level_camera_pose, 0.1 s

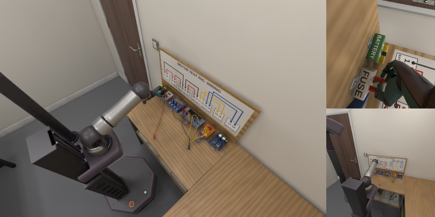R -44 984 901, 90 45 2, -1 -2 100, 8, tips 17 31 106, 18 64 108, 7 43 73, -10 41 64, -22 40 57. Base. Camera 1862, -6 80 60, 100 7 0
R489746475590545502499498600008t500500500i500500500m500500500r500500500l500500500 B500500500

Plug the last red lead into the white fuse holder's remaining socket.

Rm500500501r500499502l501499502
